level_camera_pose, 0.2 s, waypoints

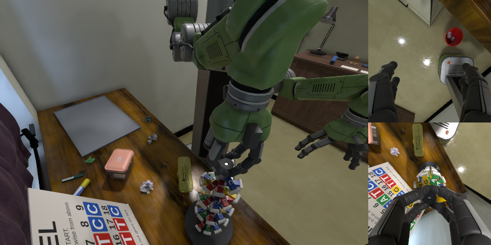R 95 277 214, 0 100 0, 100 0 8, 0, tips 19 -4 144, 18 6 144, -18 6 145, -18 -7 145. L 480 423 365, 0 100 0, -96 0 27, 126, tips 18 74 147, 18 -74 147, -18 -74 147, -18 74 147. Base. Camera 579, 2 63 78, 100 -3 0
R524569303500600500600500508000t500500500i500500500m500500500r500500500 L620606341500600500404500527126t500500500i500500500m500500500r500500500 B500500500

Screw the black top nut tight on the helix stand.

R523569303500600500593500462000t499498501i500499500m500498500r500503499
